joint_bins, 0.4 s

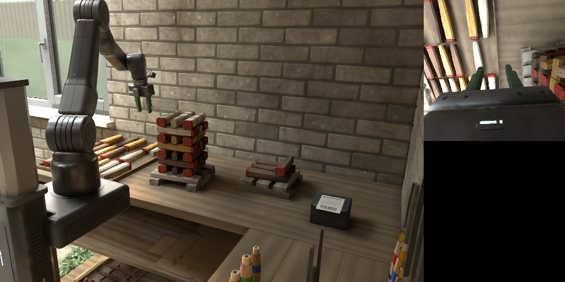R joints -24 41 73 -5 58 25, 631 172 271, 16 0 -99, 2 -100 0, 47. Torso joints 517. Base. Camera -689 -893 625, 84 45 -29, 48 -88 1

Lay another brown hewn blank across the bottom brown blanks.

101 159 106 128 129 155 109 128 128 128 128
